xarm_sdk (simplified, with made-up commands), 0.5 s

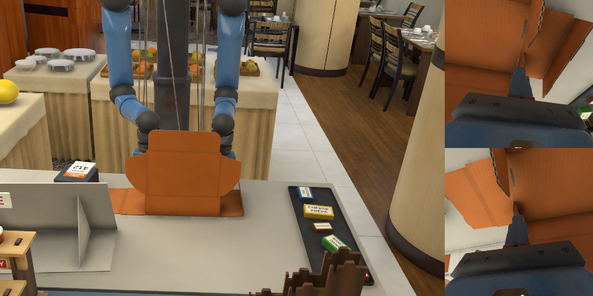R 462 -100 862, 16 -2 -99, 10 100 0, 0. L 486 146 864, 16 -2 -99, 9 100 0, 0. Base. Camera 1761 -69 1643, -89 15 -44, 14 99 6
right.set_servo_cartesian([462.5, -100.4, 862.4, -179.7, 9.1, 174.4])
right.set_gripper_position(0)
left.set_servo_cartesian([485.6, 145.6, 864.4, -179.8, 9.1, 174.8])
left.set_gripper_position(0)
base.move(0.0, 0.0, 0.0)

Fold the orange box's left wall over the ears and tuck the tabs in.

right.set_servo_cartesian([420.2, -102.6, 900.2, -179.9, 10.0, 174.9])
right.set_gripper_position(1)
left.set_servo_cartesian([486.6, 146.1, 858.3, -179.8, 9.1, 174.8])
left.set_gripper_position(3)
